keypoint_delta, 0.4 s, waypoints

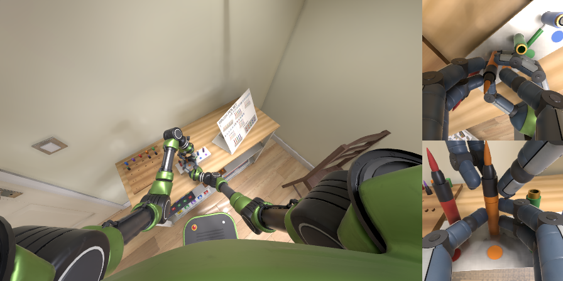R -162 874 399, -59 11 80, 81 0 59, 8, tips 0 -12 145, 12 13 146, -12 12 146. L -161 829 406, -15 99 0, 98 15 -15, 17, tips 0 17 145, 12 -17 146, -12 -17 146. Base. Camera 939, 0 84 54, 100 0 0

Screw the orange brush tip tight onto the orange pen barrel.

R500500500506500505494500496t500522489i500480490m500481491 L494501513495499504525500445t500499501i500503500m500501500 B500500500
